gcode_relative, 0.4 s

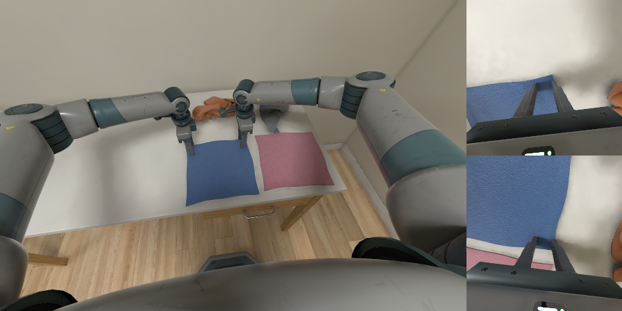R 646 -124 839, 0 1 -100, 100 2 0, 40. L 640 106 838, 0 0 -100, 100 2 0, 40. Base. Head -8 55. Camera 129 -10 1488, 56 -8 -82, -14 -99 0

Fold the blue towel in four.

T1 G91 G1 X-0.2 Y0.1 Z-2.2
T2 G91 G1 X-0.1 Y0.1 Z-4.3
